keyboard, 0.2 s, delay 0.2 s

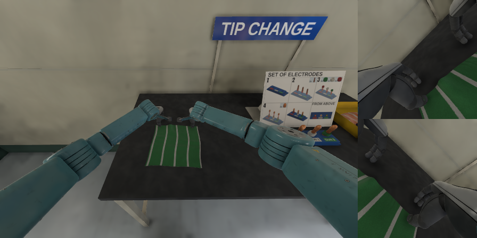R 76 516 521, 1 100 10, 4 -10 99, 36, tips 15 23 124, 21 74 125, 4 74 125. L -107 516 531, 0 100 10, -3 10 -99, 35, tips 15 -24 124, 21 -74 125, 4 -74 126. Base. Head 0 43. Camera 536, 0 68 73, 100 0 0

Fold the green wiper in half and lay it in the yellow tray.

R> r7 s28 k1 z3 L> r7 s29 k1 z4 thumb 0 1 0
